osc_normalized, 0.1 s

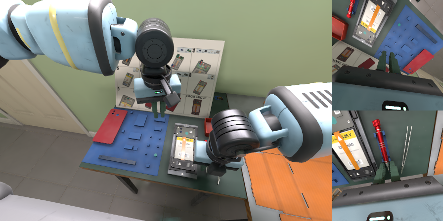R 375 -95 18, 0 0 -100, -1 -100 0, 15. L 476 73 134, 0 0 -100, -33 94 0, 10. Base. Head 9 49. Camera 222 12 443, 65 10 -75, 15 -99 0

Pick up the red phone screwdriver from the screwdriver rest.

[0.000, 0.000, 0.000, 0.000, 0.000, 0.000, 0.73, 0.000, 0.000, 0.000, 0.000, 0.000, 0.000, 0.82, 0.000, 0.000, 0.000, 0.000, 0.000]
